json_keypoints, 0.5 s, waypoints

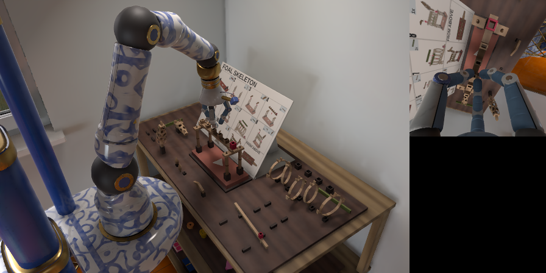R 476 114 223, 8 -1 -100, -94 33 -8, 11, tips 0 -16 145, 11 6 144, -10 6 144. Base. Camera -122 -633 833, 48 66 -57, 78 -62 -6
{"arm": {"points": [465.4, 115.0, 342.4, 490.0, 109.1, 224.1, 461.1, 119.2, 221.6], "thumb": [0.0, -15.9, 145.1], "index": [11.0, 5.8, 144.1], "middle": [-10.3, 5.6, 144.1]}, "base": [0.0, 0.0, 0.000]}

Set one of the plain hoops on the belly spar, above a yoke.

{"arm": {"points": [486.2, 45.2, 343.4, 507.2, 27.3, 224.8, 482.1, 60.7, 222.7], "thumb": [0.0, -19.6, 146.3], "index": [16.0, 9.0, 146.8], "middle": [-16.2, 9.9, 146.9]}, "base": [0.1, 0.1, 0.000]}
